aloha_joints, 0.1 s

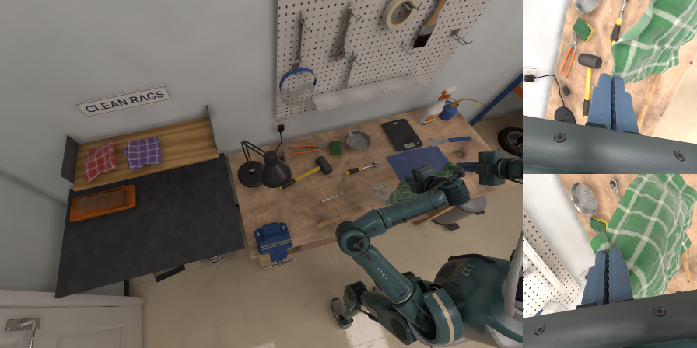R joints 110 41 -65 115 -93 99 -14, 442 -122 414, 59 15 -80, -81 9 -58, 2. L joints 115 34 -72 112 88 -97 -7, 442 85 414, 59 -12 -80, -81 -11 -58, 2. Torso joints 473. Base. Camera 173 664 1218, 47 -8 -88, -24 -97 -4
[2.015, 0.597, -1.258, 1.953, 1.528, -1.699, -0.128, 0.02, 1.917, 0.708, -1.139, 2.000, -1.625, 1.735, -0.238, 0.02, 0.473, 0.000, 0.000, 0.000]

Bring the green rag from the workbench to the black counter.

[2.015, 0.599, -1.258, 1.955, 1.528, -1.699, -0.127, 0.00, 1.918, 0.706, -1.139, 2.000, -1.625, 1.736, -0.236, 0.00, 0.473, -0.001, 0.030, 0.000]
